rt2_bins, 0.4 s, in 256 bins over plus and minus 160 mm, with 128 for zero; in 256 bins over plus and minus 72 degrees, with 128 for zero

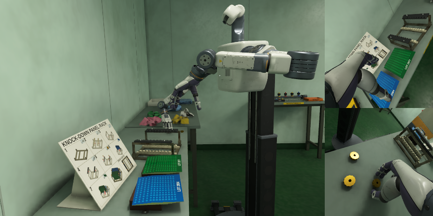R 323 -576 837, 0 0 -100, 0 100 0, 42, tips 15 19 124, 23 75 125, 6 76 125, -10 40 66, -22 39 60. L 476 294 1174, 0 0 -100, -64 77 0, 96, tips 15 12 123, 21 -106 124, 4 -106 125, -13 -107 122, -28 -104 102. Base. Camera 816 1234 1336, -24 -96 -16, -97 25 -5

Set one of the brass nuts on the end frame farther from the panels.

0 128 128 128 128 128 128 171 128 132 128 128 123 128 128 125 128 128 128 128 128 128 128 128 128 128 128 128 128 0 128 128 128 128 128 128 128 128 128 128 128 128 128 128 128 128 128 128
